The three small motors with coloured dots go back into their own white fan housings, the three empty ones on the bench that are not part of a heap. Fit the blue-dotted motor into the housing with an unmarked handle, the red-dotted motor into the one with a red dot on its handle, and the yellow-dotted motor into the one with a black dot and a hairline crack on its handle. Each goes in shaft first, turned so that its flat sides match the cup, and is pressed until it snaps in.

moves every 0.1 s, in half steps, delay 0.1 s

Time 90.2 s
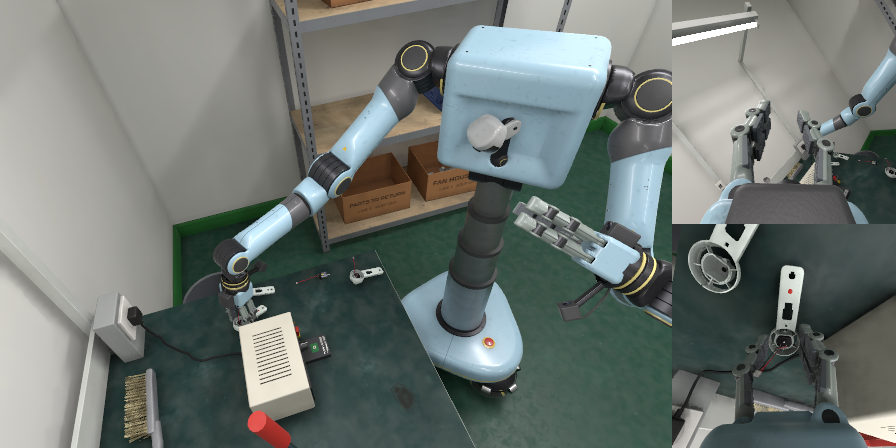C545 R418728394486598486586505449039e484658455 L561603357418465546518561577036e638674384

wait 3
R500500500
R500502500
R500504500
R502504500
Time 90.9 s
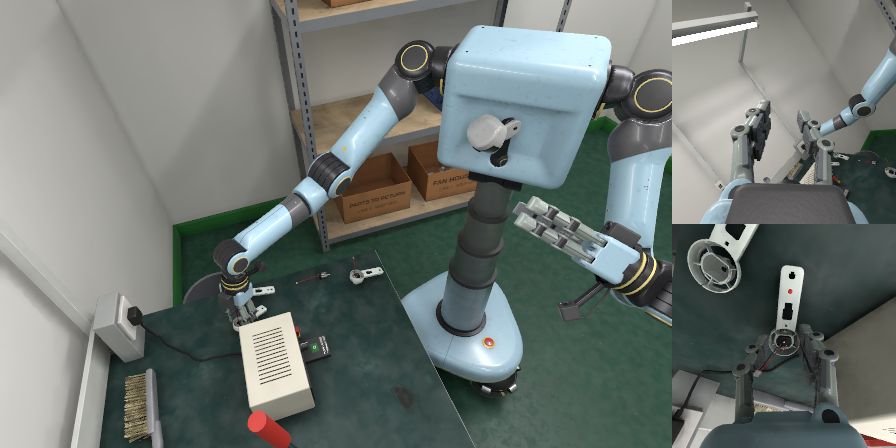C545 R418728394486598486586505450039e484657454 L561603357418465546518561577036e638674384

R502504500
R500504500
R500504500
R500504500
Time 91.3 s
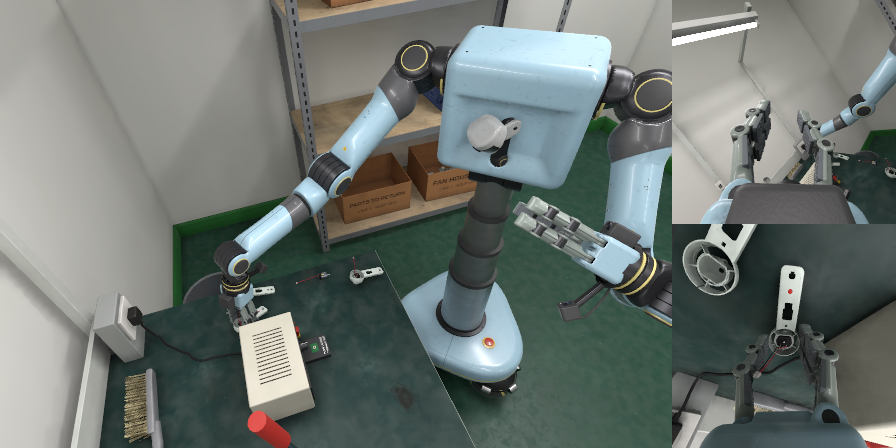C545 R418729394487598486586504450039e484657454 L561603357418465546518561577036e638674384

R500506500
R500500500
hold
hold
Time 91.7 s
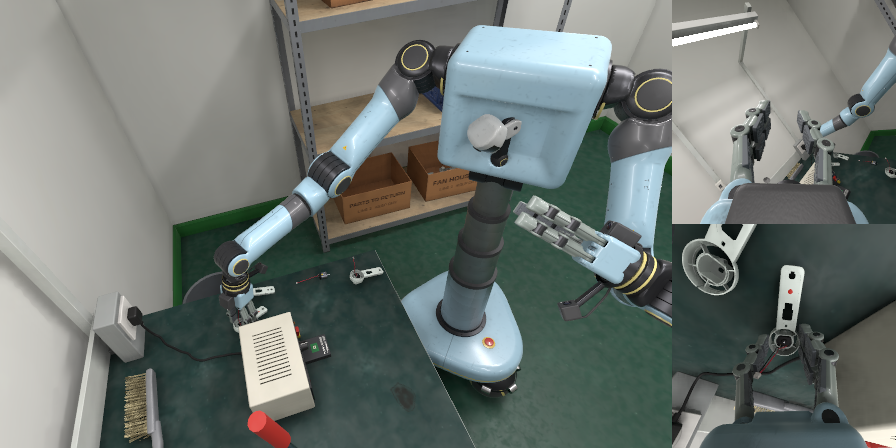C545 R418729394486598486586505450039e484657454 L561603358418465546518561577036e638674384

hold
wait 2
R500500500500500500517
hold
hold
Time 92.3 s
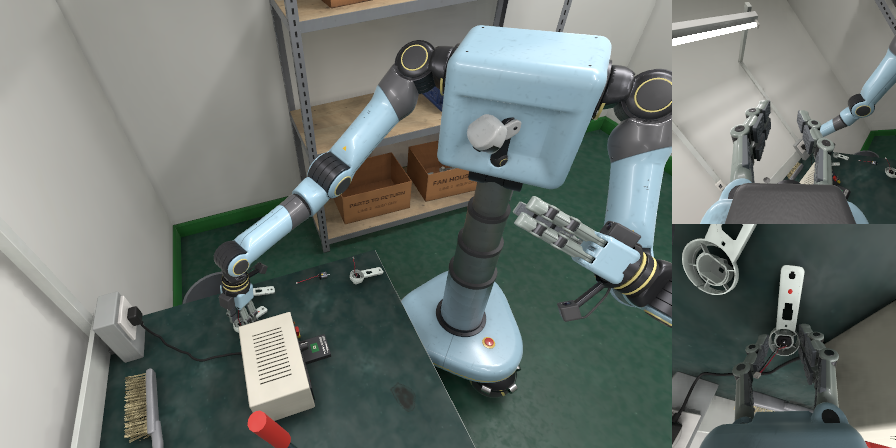C545 R418730394486598486586505450046e484657454 L561603357418465546518561577036e638674384

hold
hold
hold
R502494502
R502484502
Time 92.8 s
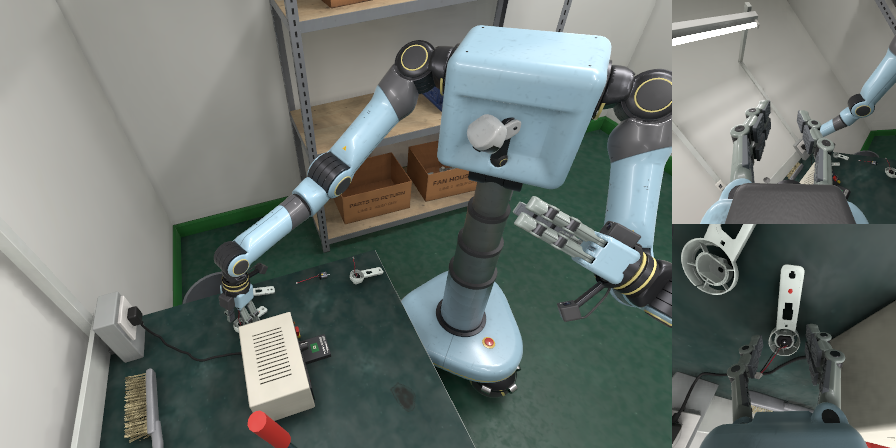C545 R418729394486598486586505450056e484657454 L561603357418465546518561577036e638674384

R502468504
R504452506
R506442506
R504436506
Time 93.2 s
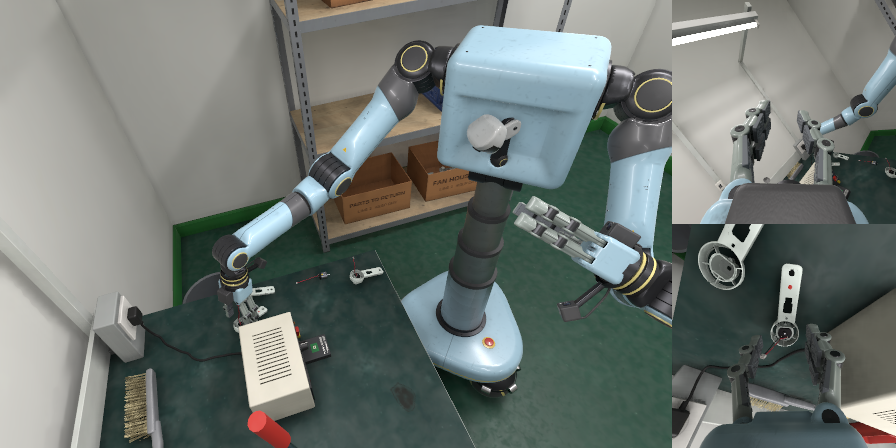C545 R419721394486598486586505450056e484660458 L561603357418465546518561577036e638674384

R497438516502506496500
R484444533504516494500
R473458553504524492500
R468476572507532490500
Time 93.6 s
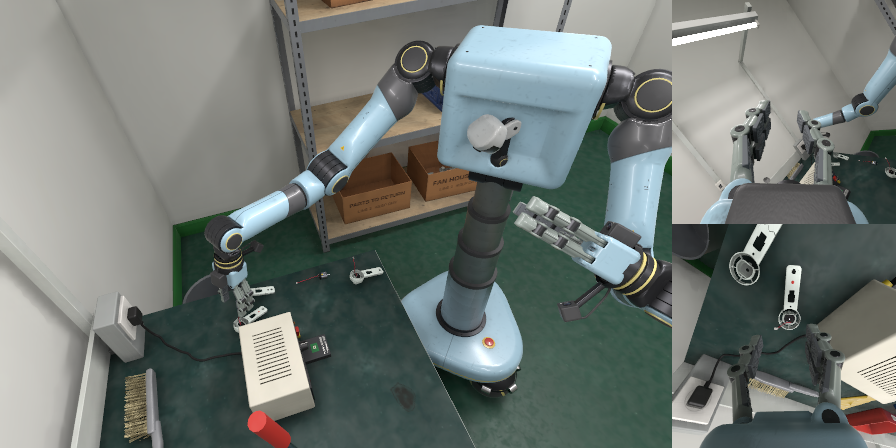C545 R417709399487599488582504443056e480659462 L561603357418465546518561577036e638674384

R480504577509536488500
R502532568509538488500
R515544551511538491500
R518538529510536493500
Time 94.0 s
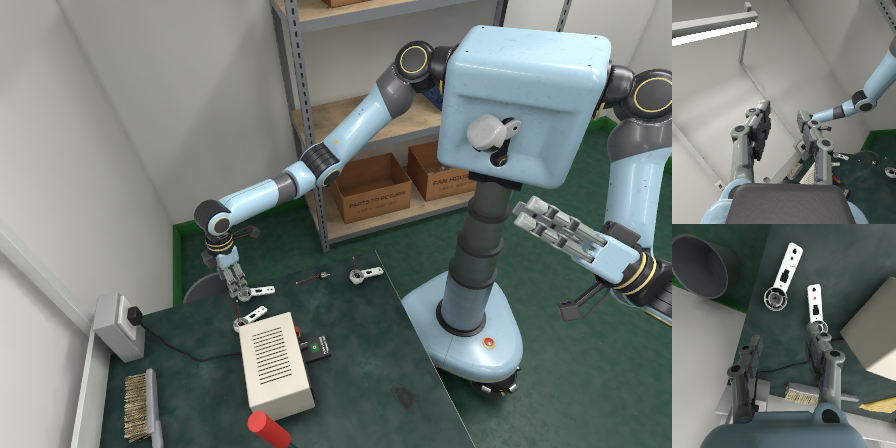C545 R414712415493600497564502423056e478660469 L561603358418466546518561577036e638674384

R515524513508528494500
R508510504
hold
R500498500500500500500
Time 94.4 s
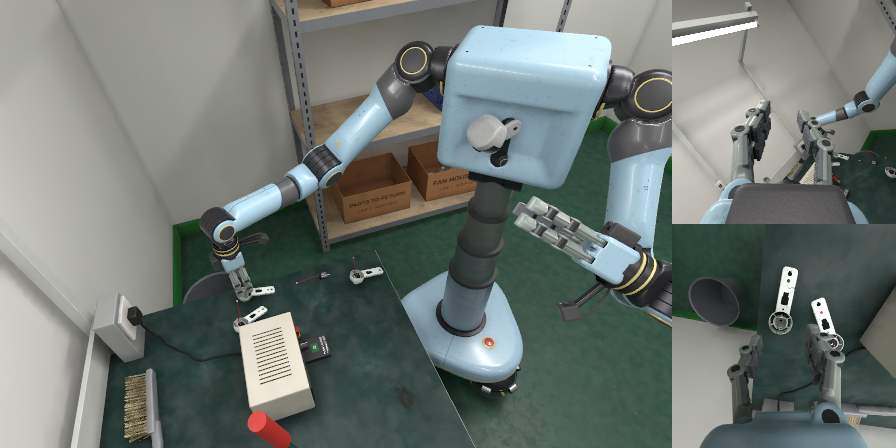C545 R416716418496600502550504414056e479660468 L561603357418465546518561577036e638674384

hold
R500504502500502498500
R500516504500506498500
R498528506502510498500
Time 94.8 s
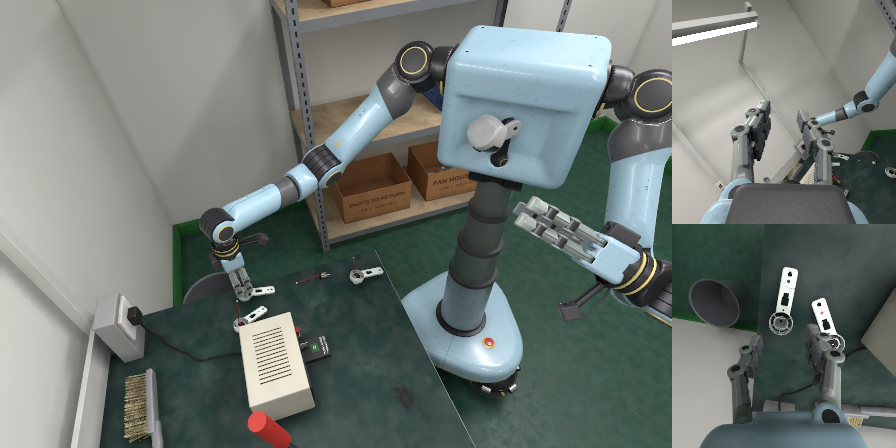C545 R416717418497600502549503413056e479660468 L561603357418465546518561577036e638674384

R496542506502512498500
R496546504502510498500
R498544504
R498534504500502500500
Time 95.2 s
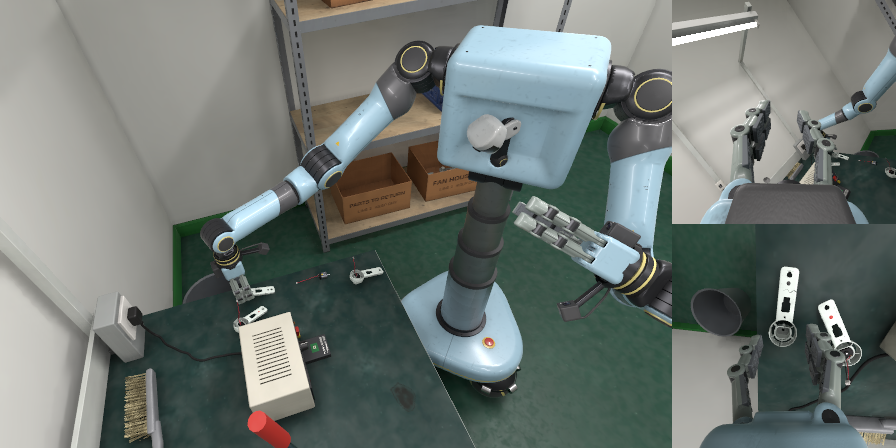C545 R415727419499600505543504410056e479657464 L561603357418465546518561577036e638674384

R500520502
R500508500
hold
hold
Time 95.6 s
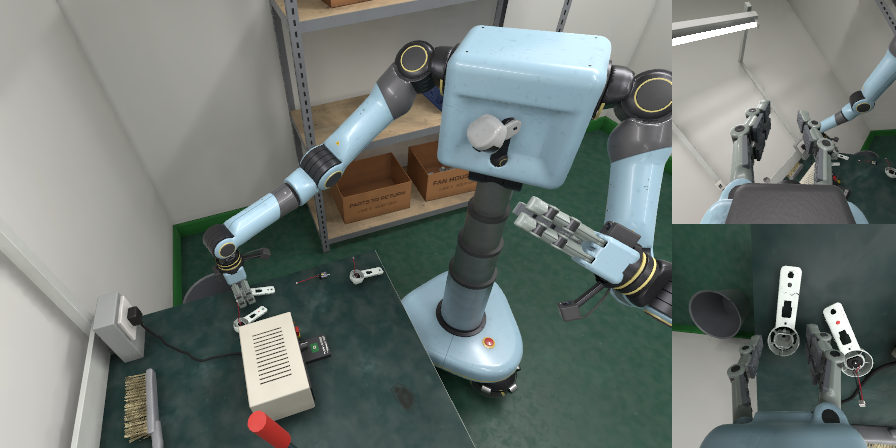C545 R415730419499600504542504409056e479657462 L561603357418465546518561577036e638674384

R500498500500500500476
hold
hold
hold
hold
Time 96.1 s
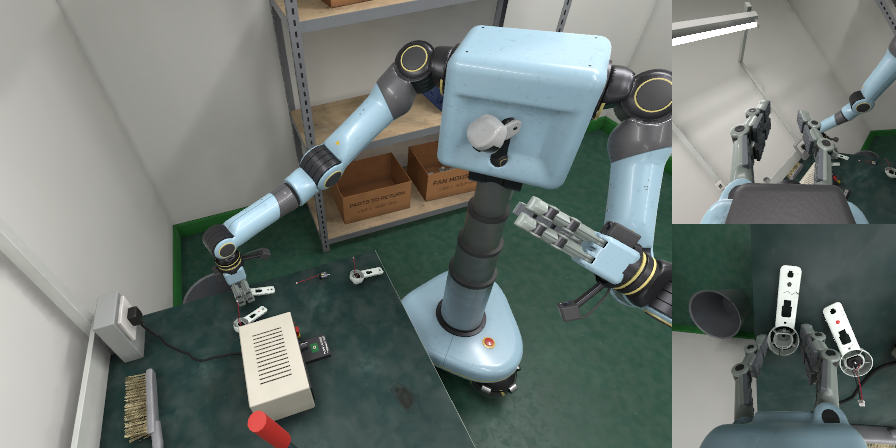C545 R415730419500600504542504409039e479656462 L561603357418465546518561577036e638674384

hold
hold
R500500502500500502490
hold
R502500502500500500500
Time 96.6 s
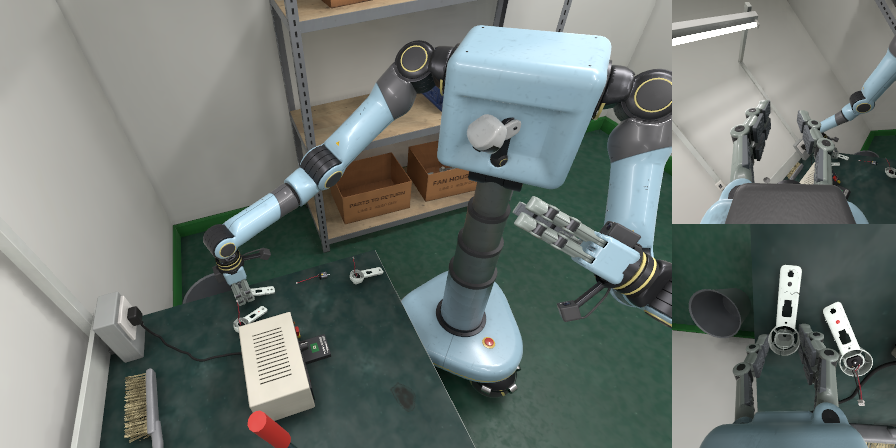C545 R415730419499600504542504409039e479657463 L561603357418465546518561577036e638674384

hold
R500500500
hold
hold
hold
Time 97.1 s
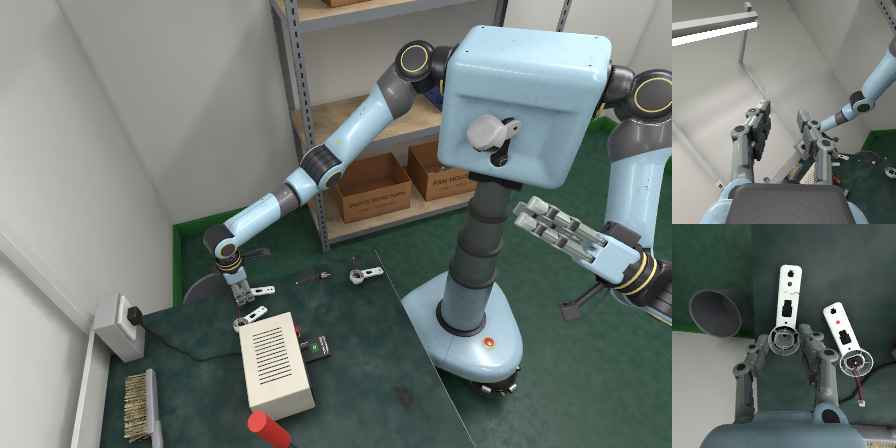C545 R415730419499600504542504409039e479657462 L561603357418465546518561577036e638674384

R500490500 L500502500
R502478500 L498504500502500500500
R504462500498496500500 L498508502
R510452497498492498500 L498510502504502500500
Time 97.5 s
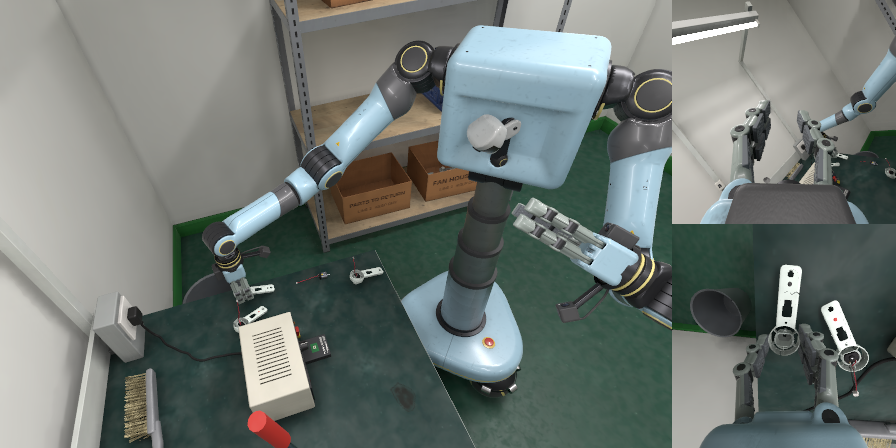C545 R416726419499600504543504410039e479659465 L560604357418465546518560578036e637675385

R518454493494484498500 L498512500
R527462487490474497500 L496512500504502500500
R535468486490468497500 L496512502504502498500
R537468484488464497500 L496512502504502498500
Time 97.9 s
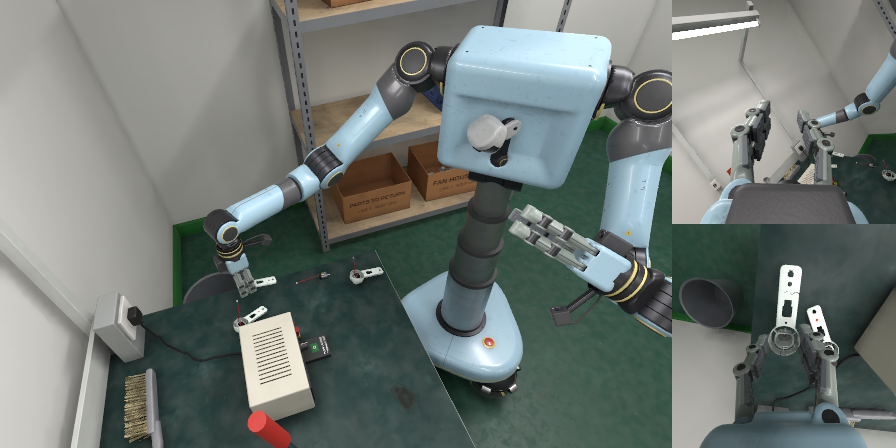C545 R420718417499600499555499417039e480662470 L560607357419464546519558579036e637676386

R539468482488464497500 L496512500504502500500
R537470482488464499500 L496512500504502500500
R537470482488464499500 L496512500
R537470482486464499500 L496512500504500500500
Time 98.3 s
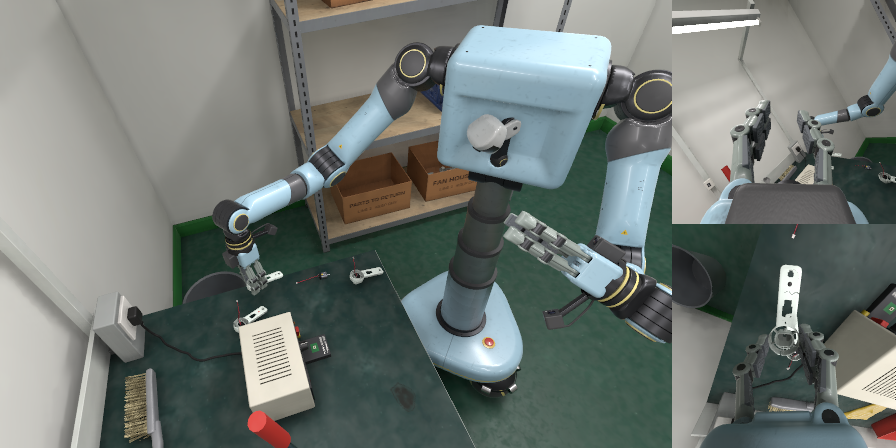C545 R429710412501599489578492438039e481667477 L558610357420463546521555581036e636677388

R537470482486464499500 L496512500504502500500
R537470482486464499500 L496512500504502500500
R537470482488464501500 L496512500504502500500
R535470482488464503500 L498512500504502498500
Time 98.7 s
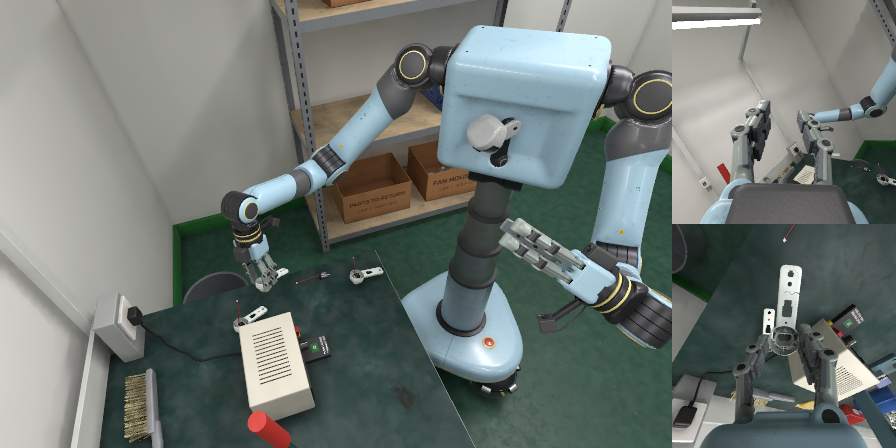C545 R437704408504598480592488462039e482668481 L557613357420461546522553582036e635678390

R535470482486466503500 L498512500504502498500
R537470484486466503500 L496512500
R537470484486466503500 L496512502504502500500
R535470484486466503500 L496512500504502500500
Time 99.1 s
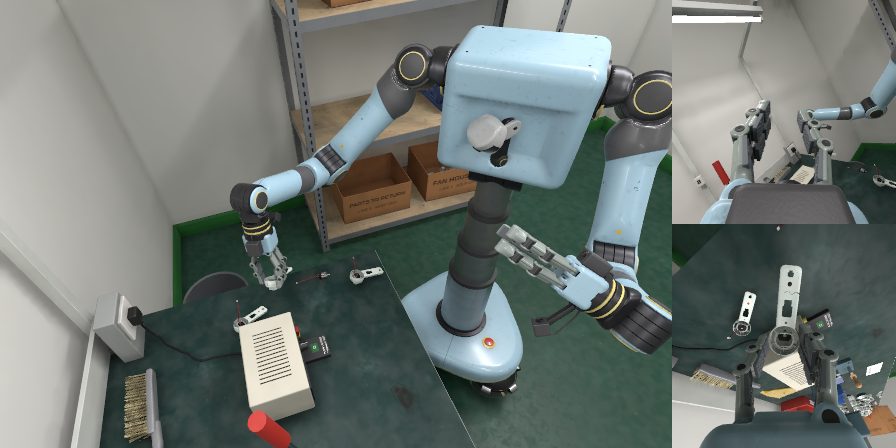C545 R445697404507596471599489488039e482670483 L557616357421460546523550583036e634679391

R535470482486464503500 L496512500504500500500
R537470482486464505500 L496512500504500500500
R537470482486466507500 L496512500504502500500
R535470484486468507500 L496512500504502500500
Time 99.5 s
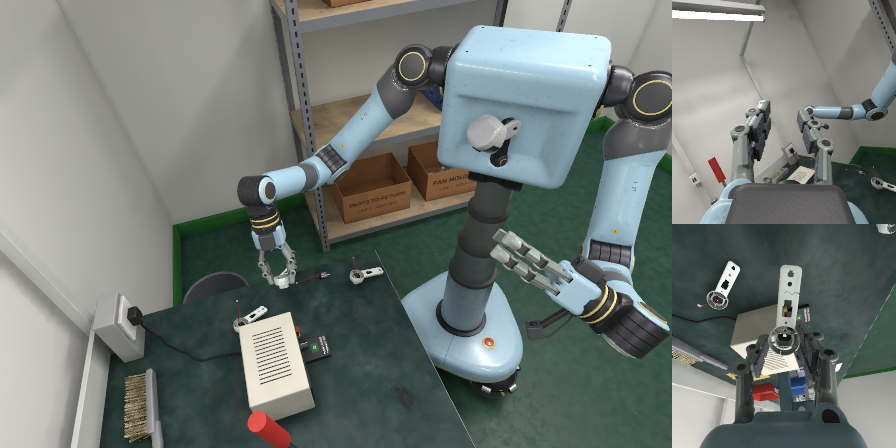C545 R453691400512593464599494516039e483670484 L555619357421458546524548585036e634680393

R535470484486466505500 L496512502504502500500
R535470484486466507500 L498512502504502500500
R537470482484468507500 L498512500504502500500
R537470482484468507500 L496512500504502498500
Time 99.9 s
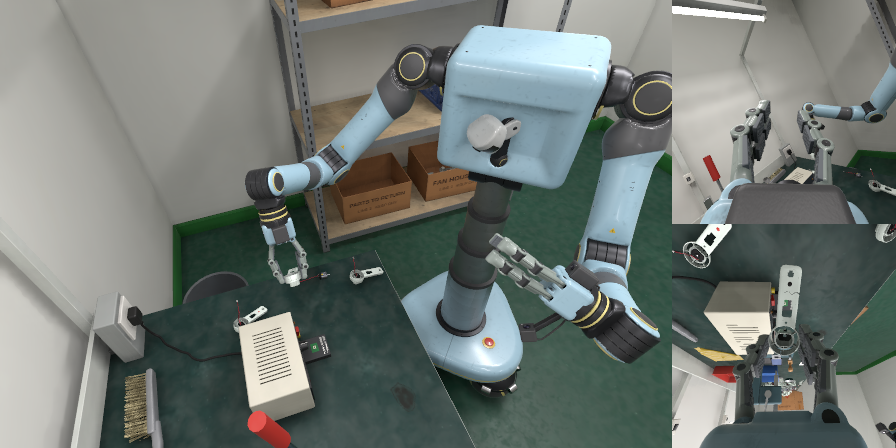C545 R461685397517589457592502540039e483671484 L555621357422456545525545586036e633681394

R535470484483468509500 L496512500
R535470484483468509500 L496512500504502500500
R535470484483468509500 L496512500
R533470484483470509500 L496512500504502500500
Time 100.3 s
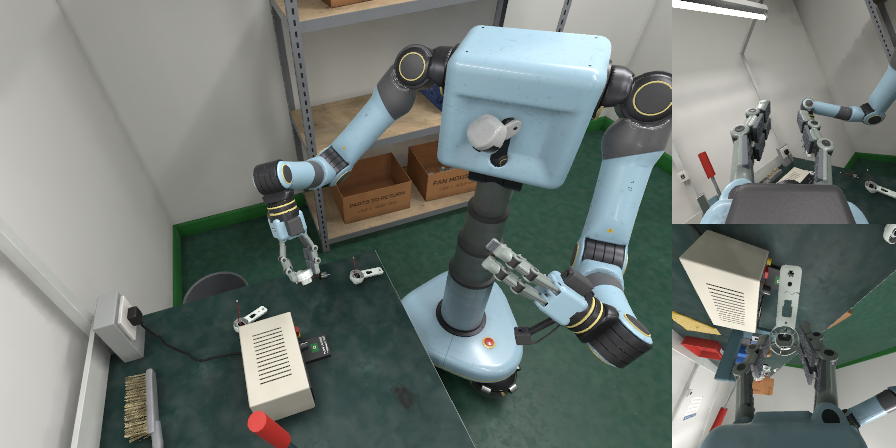C545 R468679393521585452580513558039e484671483 L554624356423455545526543587036e632681395

R521482491490482505500
hold
hold
R500500500
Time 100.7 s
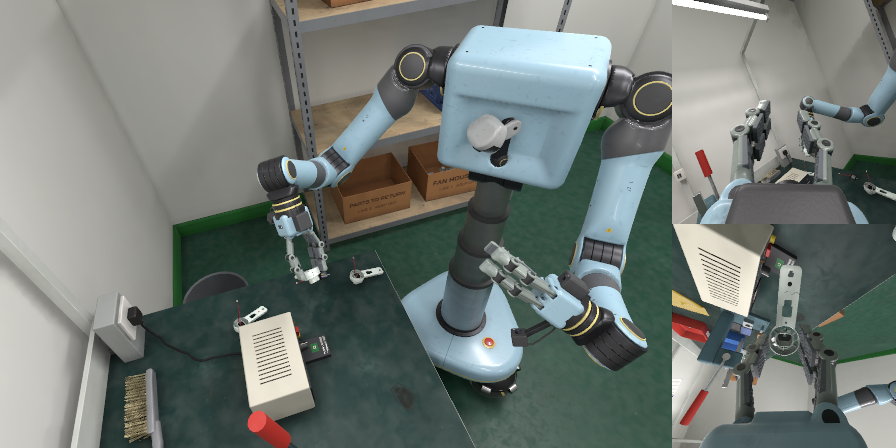C545 R471676392524583449573519565039e485671482 L553625356423455545527541587036e632682396

R502498498500498500500 L500500500
R514486493494486506500 L498506500502500500500
R529474488485474509500 L498510500
R537470484481470511500 L498512500504502500500
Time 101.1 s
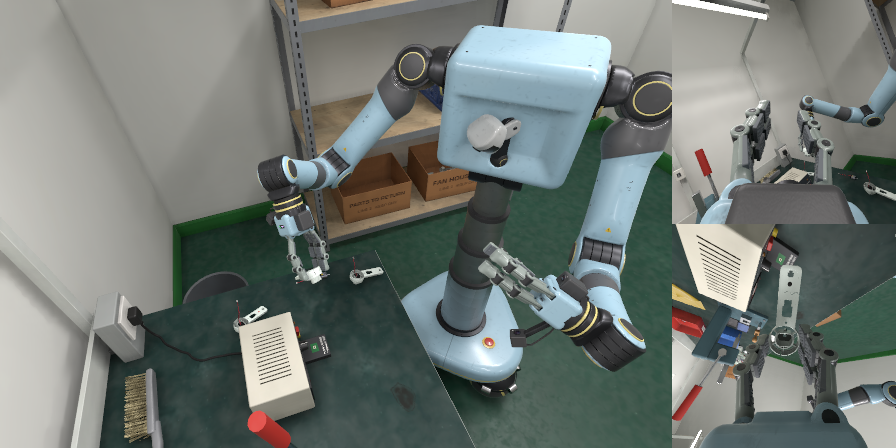C545 R474673390526581448565525571039e485672481 L553626356423454545527541587036e632682396

R537470484481470511500 L496512500504502500500
R535470484481470511500 L496512500504502500500
R535470484481470513500 L496512502504502500500
R537470484481470513500 L496514502504502500500
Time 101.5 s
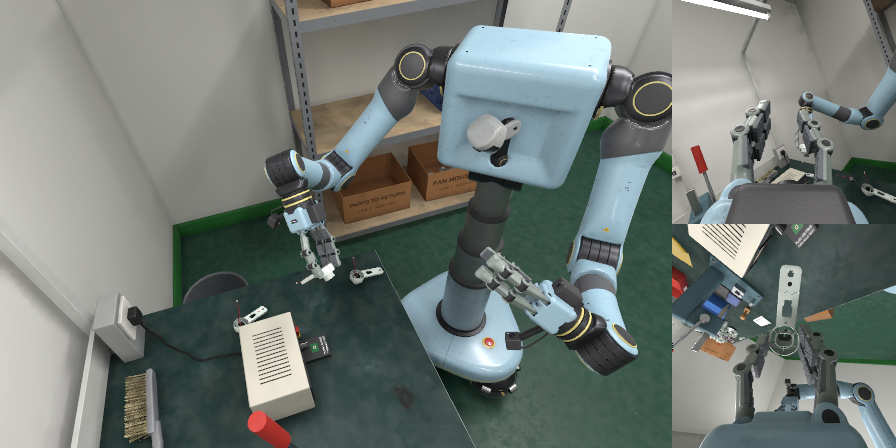C545 R482667386531576443545541579039e487673478 L552629356424453545528538588036e631682397

R537470484481470513500 L496512500504502500500
R535470484481470513500 L496512500504500500500
R535470484479472513500 L496512500504500500500
R535470486479472513500 L496512500504502500500
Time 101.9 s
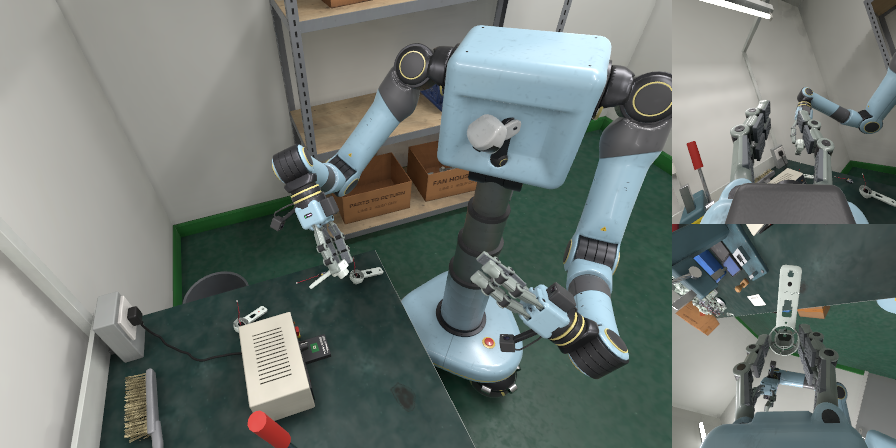C545 R490660383537571440522556580039e490673473 L551632356424451544529535589036e630683399

R535470486479472513500 L496510500504502500500
R535470484479472513500 L496512500504502500500
R535470484479472515500 L498514500504502500500
R535470486479474515500 L498512500504502500500
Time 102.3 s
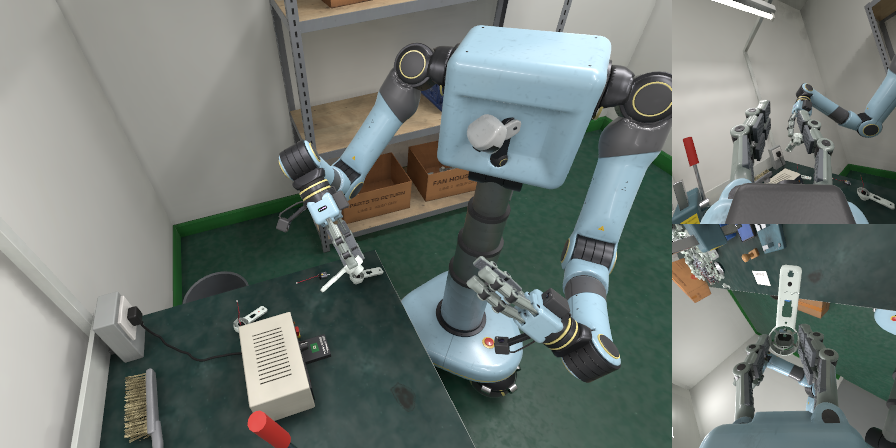C545 R497655380542566438501568573039e492674469 L550635356425450543530533590036e629683399

R535470486477474515500 L496512500
R535470486477474515500 L496512500504502500500
R535470484477474515500 L496512500
R535470484477474515500 L496512500504500500500
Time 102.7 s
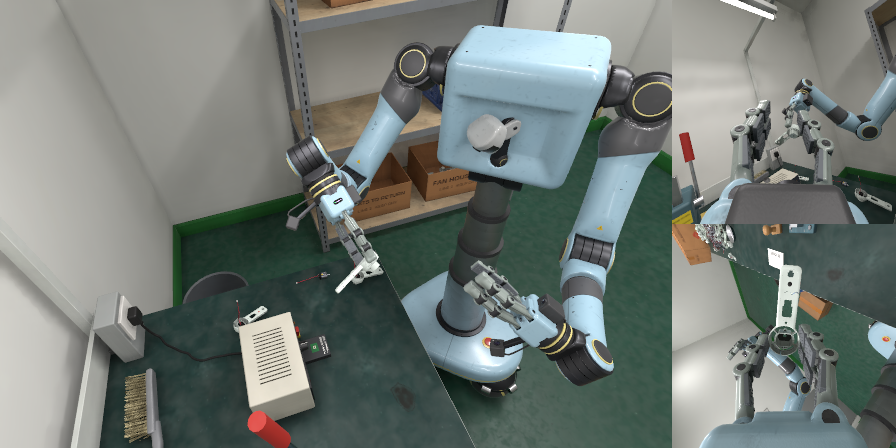C545 R505648376548560436477579556039e497674461 L549638356426448543531530590036e628683400

R533470486477476515500 L496512500504502500500
R535472486477476515500 L496512502504502500500
R535472484477476515500 L496510500504502500500
R535470484477476515500 L496512500504502500500
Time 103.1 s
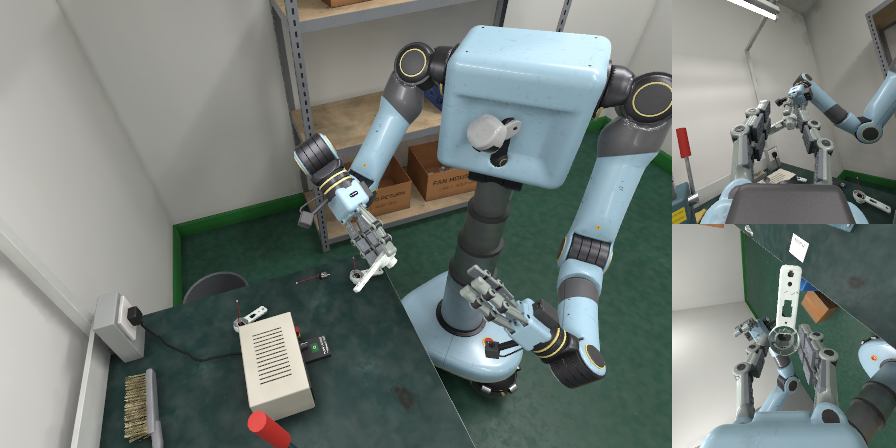C545 R513641372554554435458584536039e502673455 L548641355427446542532527591036e628683401

R533470486475476515500 L496512500504502500500
R533470486475476515500 L496512500504500500500
R535470486475478515500 L496508502504500500500
R535470486475478517500 L494504504
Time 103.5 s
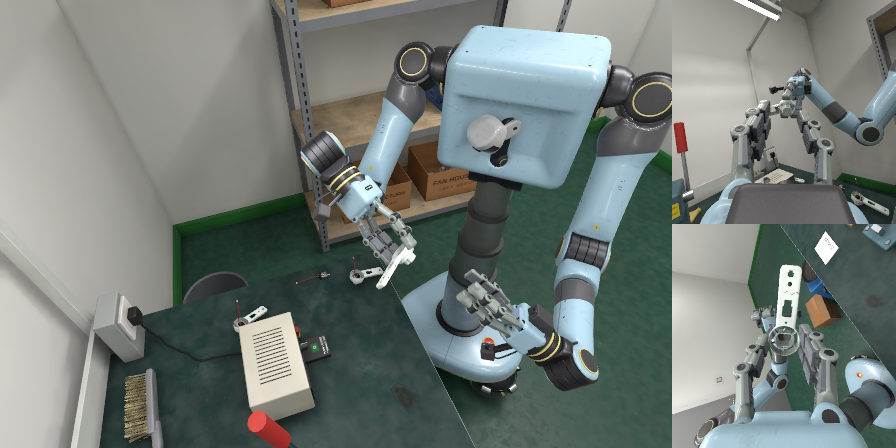C545 R521635369559549436444582511039e507672448 L547643355427445541533524591036e627683402

R535472486475480515500 L492500506
R537482484479482513500 L490494505
R539496482483486509500 L490492505
R533504484490492505500 L494494504
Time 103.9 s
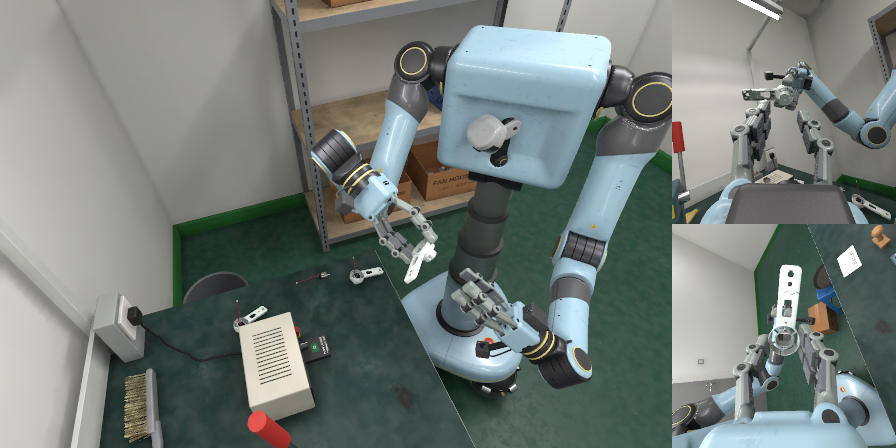C545 R529631365563545437436576490039e514671442 L545643356427445541533524591036e625683402

R523508489 L496496504
R512506495
hold
hold
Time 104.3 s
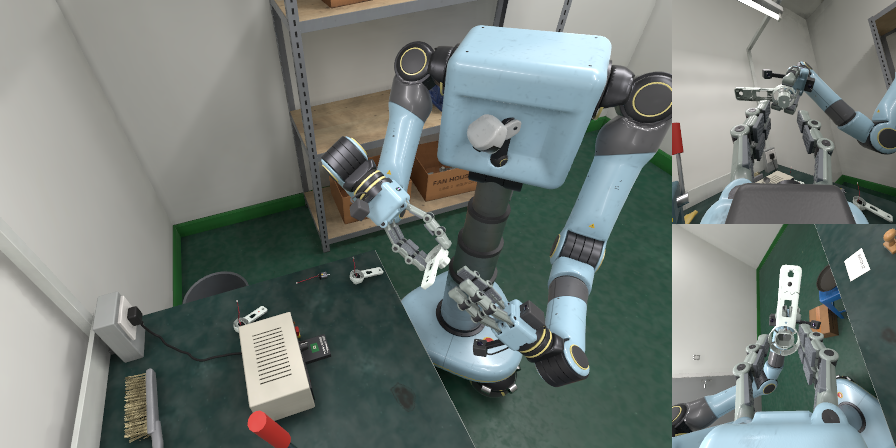C545 R532633364564544437436576488039e519672441 L544642357427445541533524591036e624683403

hold
L496492506
L487484509502500502500
L479478513502498504500
L475474517502498504500
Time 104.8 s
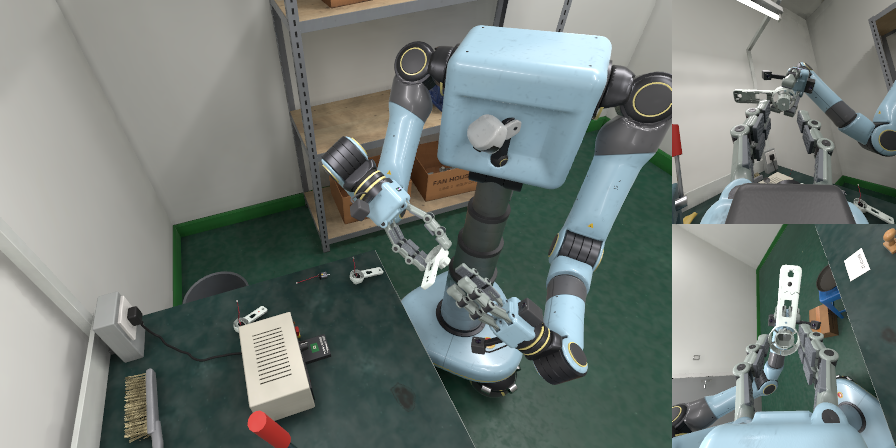C545 R532633364564544437436576488039e519672441 L543641358428444540533524591036e623683403

L477474517502498504500
L479480513
L486488507
L494492506
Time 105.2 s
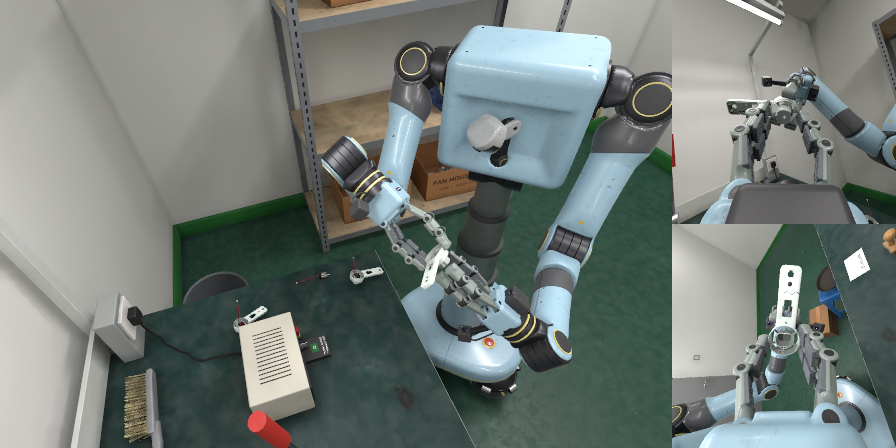C545 R532633364564544437436576488039e519672441 L538636361429442539531524592036e618683406

L498496504
hold
hold
L500498500500500500474
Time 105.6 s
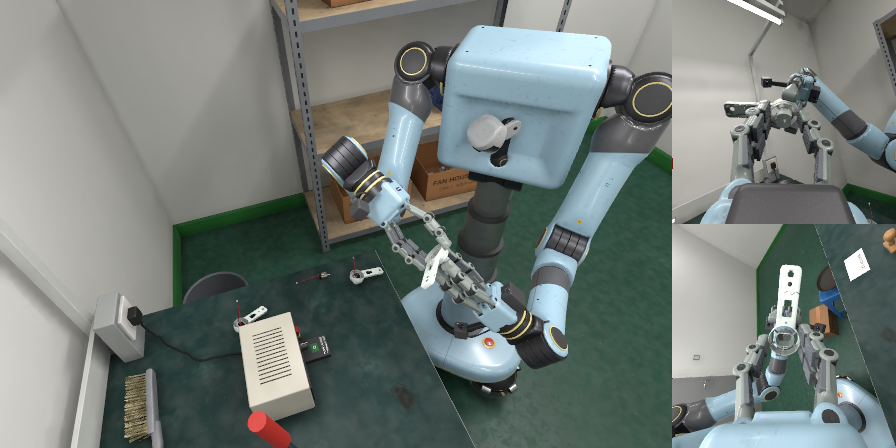C545 R532633364564544437436576488039e519672441 L536635361429442539531524592036e617682407

hold
hold
hold
hold
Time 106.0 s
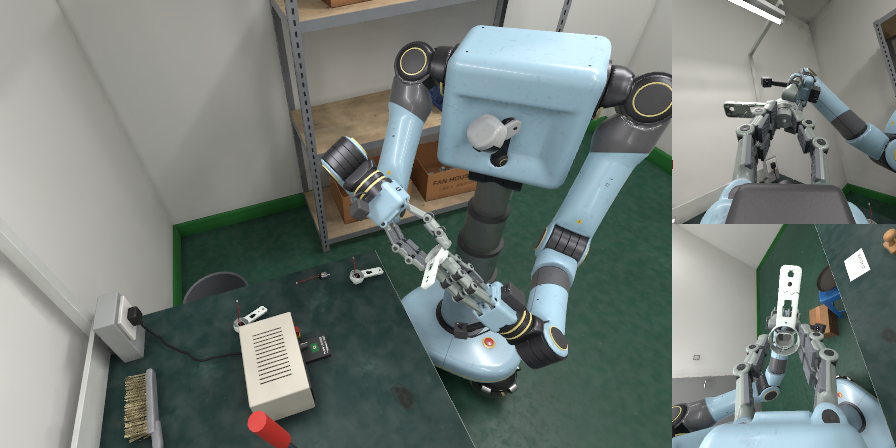C545 R532633364564544437436576488039e519672441 L536635361429442539531524592019e617682407

hold
hold
hold
R500500502500500500517
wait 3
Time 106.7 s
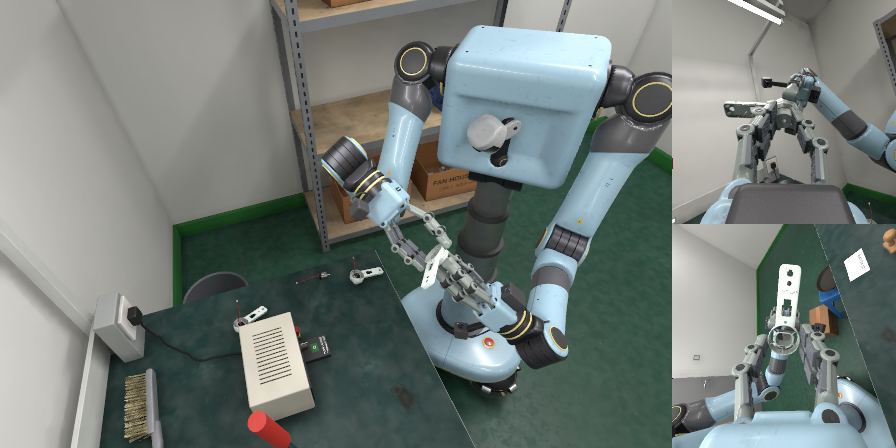C545 R532633364564544437436576488053e519672441 L536635361429442539531524592019e617682407

hold
hold
R498496504
R491494510
R483488519
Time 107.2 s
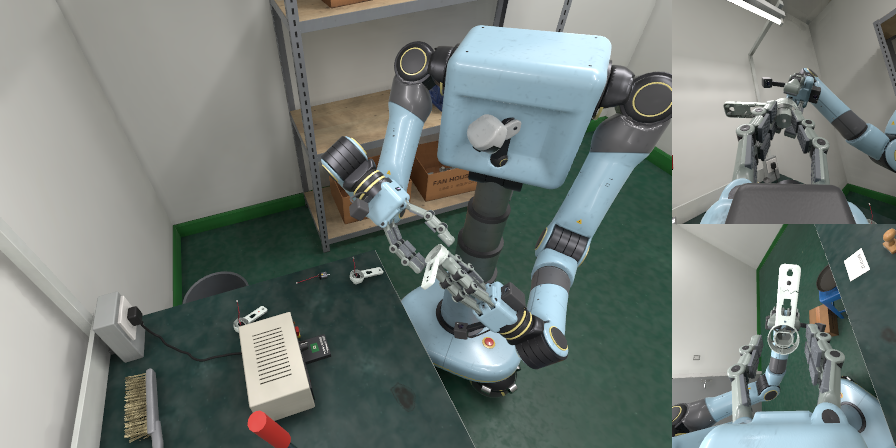C545 R532633364564544437436576488056e518672441 L536635361429442539531524592019e617682407

R472482528
R464490536504504500500
R462510542512508501500
R461534544518512501500
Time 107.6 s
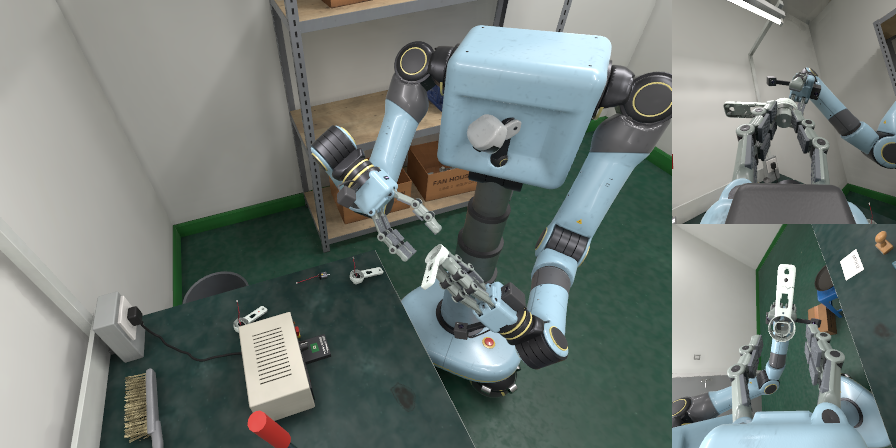C545 R525631371562546436435576492056e507671448 L536635361429442539531524592019e617682407

R459552544522518501500
R459562544526520499500 L500498498
R459566546526520499500 L498492494500496500500
R459566546526520501500 L497486484502492500500
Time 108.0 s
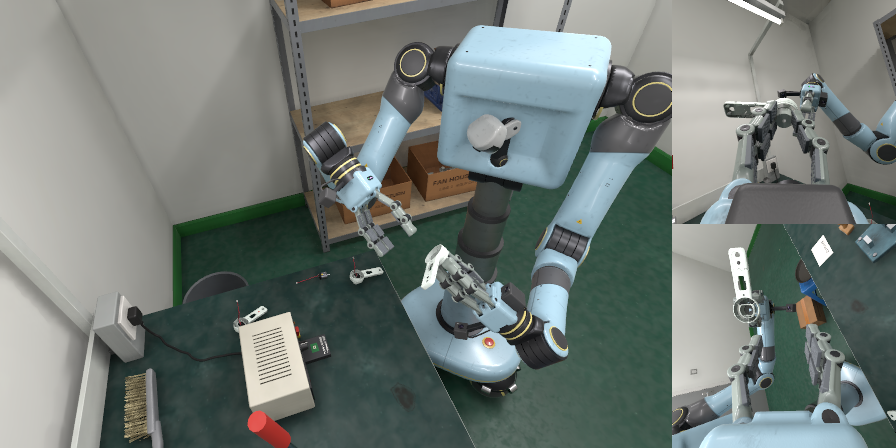C545 R516642380553557437436575514056e499675462 L536634361428442539530524592019e617682406

R457566546526520503500 L495478474504488502500
R457566546528520504478 L494472468506486502500
R459566548528520504500 L492470465506484502500
R459566548526520503500 L492470465506484502500
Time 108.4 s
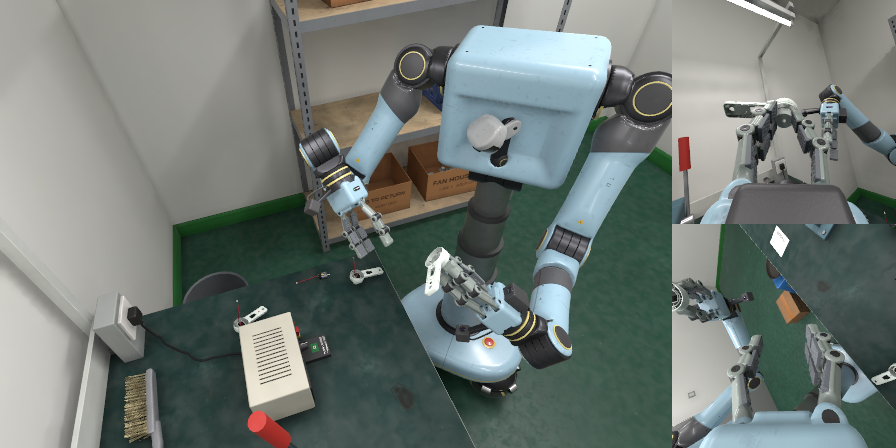C545 R506657390543570443438569538053e493677476 L535629355426440530522521595019e617681404

R457566548526520503500 L492470465506484502500
R457566548528520504500 L492470463506484502500
R457566548528522506500 L492470463506484502500
R457566548526522507500 L492470463506484502500
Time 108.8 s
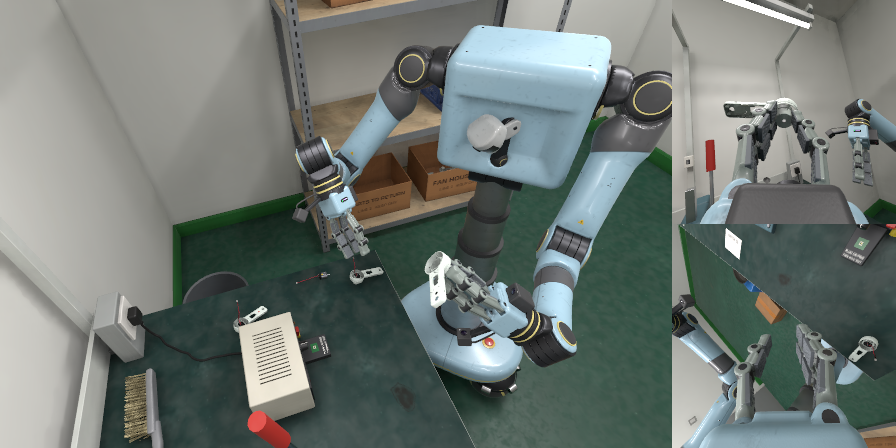C545 R496672401532581452445558560034e490677489 L533623347424438519510518598019e616679402

R457566550526520507500 L492470465506484502500
R457566550528520508500 L492470465506484502500
R457566550528520508500 L492470463506484502500
R457566550526520507500 L494470464506484502500
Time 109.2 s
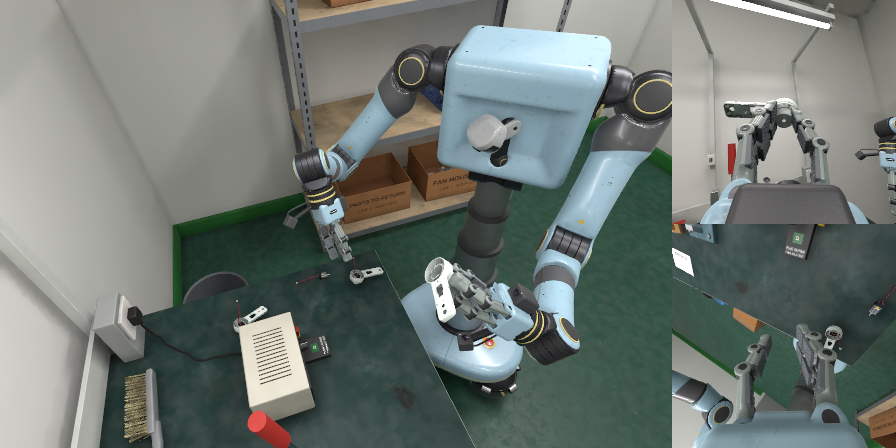C545 R488685410522590463452543576034e489677496 L532617340424436509500515599019e614677400

R457568550526518509500 L494470464506484502500
R457568550525518511500 L492470465506484502500
R457566550527520512500 L492468465506484502500
R455566552527520512500 L494470464508484502500
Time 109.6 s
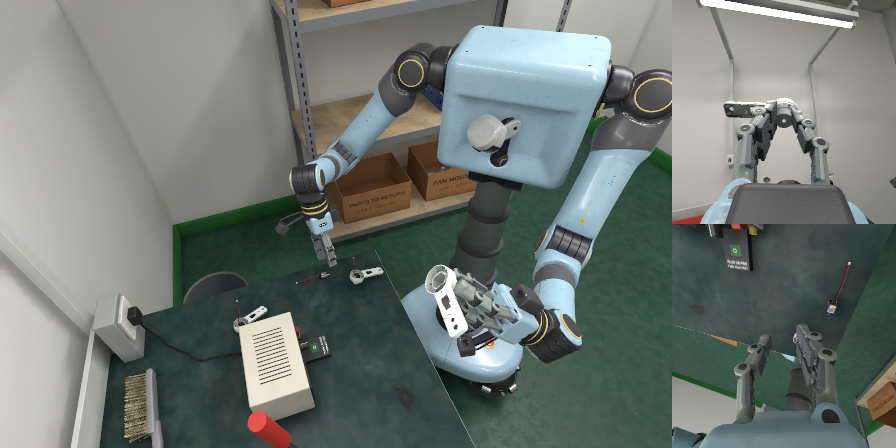C545 R478700421512597478461525589034e491678503 L530611332424435498488511599019e612675398

R457568550525518511500 L494470464508484502500
R464566542521514511500 L494470466506484502500
R474562531516510509500 L494472466506484502500
R485550519510506507500 L496476472506486502500
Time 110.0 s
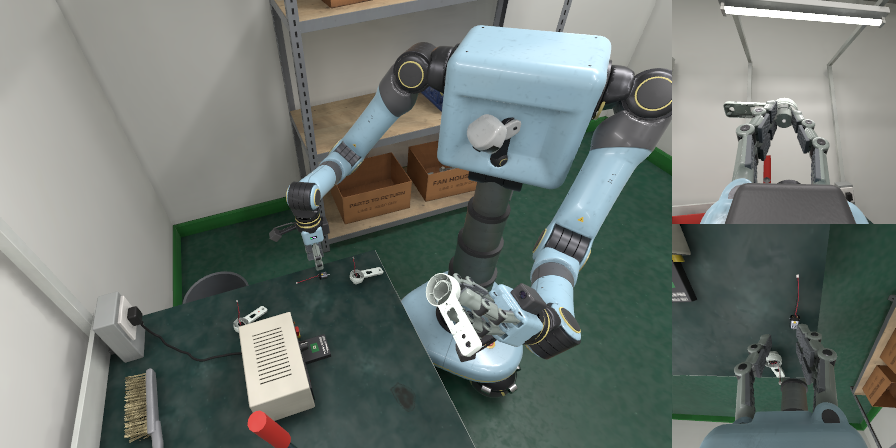C545 R468717432502600497474503596034e496681506 L528603323427434485475505597019e609670395

R494534508 L497484482504490502500
R500518500 L499490490
L500496496
hold
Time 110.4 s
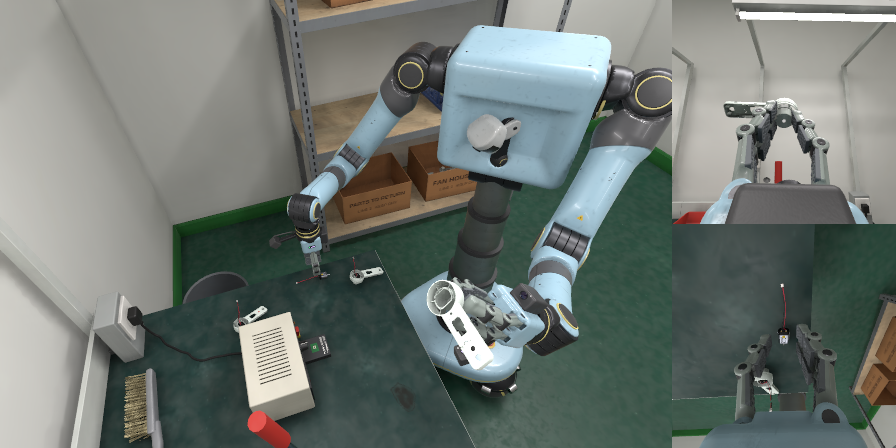C545 R466724434500600500475500597034e498682506 L528600319429433479470502595019e607669394

R502498500
hold
R502504500500502500500
R502514500
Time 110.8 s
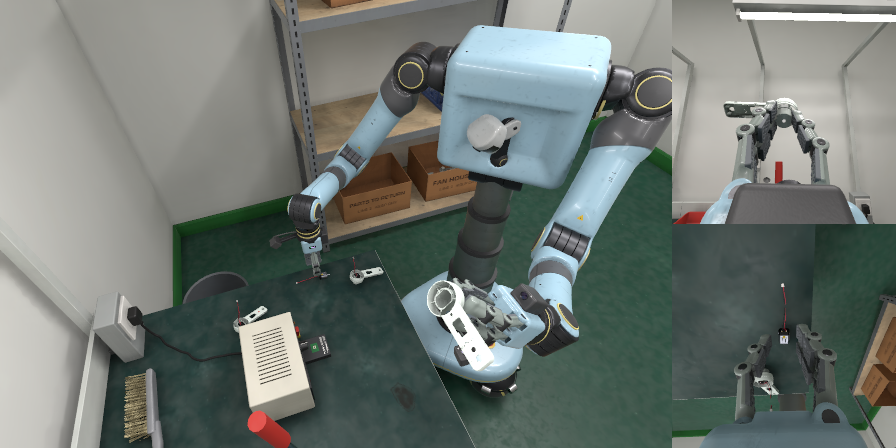C545 R467724434500600500475500597034e498682506 L528600319429433479470502595019e607669394

R502524502500504500500
R504534502500506500500
R502536502
R502532500 L500498500
